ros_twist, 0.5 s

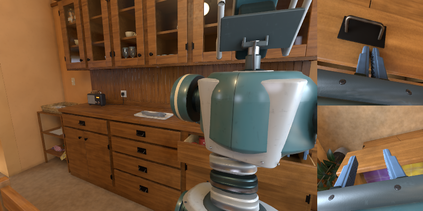R 456 -103 197, 0 0 -100, -23 97 0, 50. L 444 172 103, 63 14 -77, -23 97 0, 6. Base. Camera -512 -141 599, 72 67 -20, 68 -74 -3

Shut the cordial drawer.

right_twist: {linear: {x: 0.000, y: 0.000, z: 0.000}, angular: {x: 0.00, y: 0.00, z: 0.00}}
right_gripper: {position: 0.050}
left_twist: {linear: {x: 0.064, y: 0.015, z: -0.002}, angular: {x: 0.04, y: -0.17, z: 0.00}}
left_gripper: {position: 0.008}
cmd_vel: {linear: {x: 0.000, y: 0.000}, angular: {z: 0.000}}
